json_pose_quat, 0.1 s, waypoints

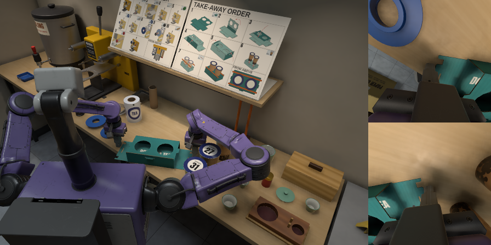R 437 -332 15, 0 0 -100, -17 -99 0, 0. L 496 48 15, -1 0 -100, -16 -99 0, 0. Base. Camera -397 -297 867, 78 2 -62, 3 -100 1
{"right": {"position": [0.437, -0.332, 0.015], "rotation": [0.002, 0.997, -0.083, 0.001], "gripper": 0.000}, "left": {"position": [0.496, 0.048, 0.015], "rotation": [0.002, 0.997, -0.080, -0.003], "gripper": 0.000}, "base": [0.000, 0.000, 0.000]}

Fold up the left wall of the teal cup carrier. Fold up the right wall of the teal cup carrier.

{"right": {"position": [0.438, -0.327, 0.012], "rotation": [0.003, 0.996, -0.088, 0.000]}, "left": {"position": [0.494, 0.043, 0.011], "rotation": [-0.001, 0.996, -0.085, -0.002]}, "base": [0.000, 0.000, 0.001]}
